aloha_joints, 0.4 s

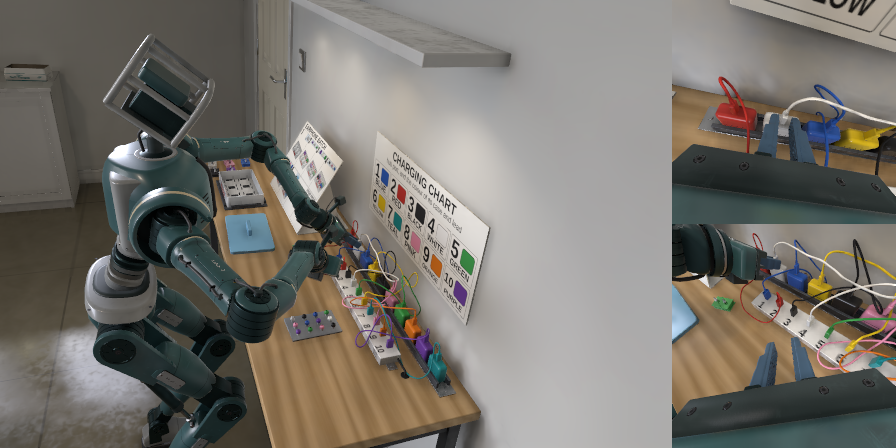R joints 77 69 -91 127 -110 36 13, 444 -150 111, 46 57 -67, 78 -63 0, 21. L joints 87 18 -110 94 -150 67 99, 597 37 67, 79 0 -61, 0 -100 1, 15. Torso joints 307. Base. Camera 54 -1257 910, 30 82 -49, 95 -31 6
[1.525, 0.313, -1.919, 1.633, -2.624, 1.174, 1.734, 0.14, 1.350, 1.208, -1.584, 2.213, -1.928, 0.624, 0.223, 0.19, 0.307, 0.000, 0.000, 0.000]

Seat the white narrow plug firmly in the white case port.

[1.545, 0.330, -1.908, 1.689, -2.607, 1.212, 1.736, 0.14, 1.350, 1.208, -1.584, 2.215, -1.930, 0.624, 0.224, 0.19, 0.307, 0.000, 0.000, 0.000]
